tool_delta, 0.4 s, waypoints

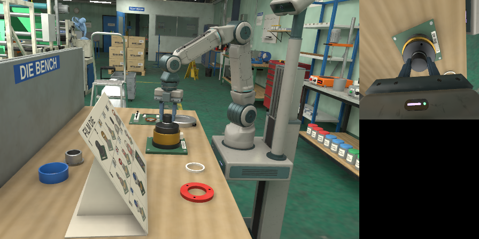R -30 340 1187, 0 100 0, 98 0 -21, 39. Base. Camera 471, 2 28 96, 100 -6 0

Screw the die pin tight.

R500499498500500542515 B500500499
